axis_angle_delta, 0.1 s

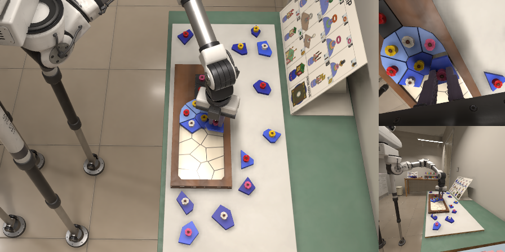R 672 -21 72, 0 1 -100, 98 -20 -1, 16. Base. Camera 680 -727 1246, -6 50 -86, 99 11 0

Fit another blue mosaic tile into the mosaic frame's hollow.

position: -0.1 0.0 -0.6; rotation: 0.02 -0.09 1.00 1.1; gripper: 0.0
base: 0.0 0.0 0.0
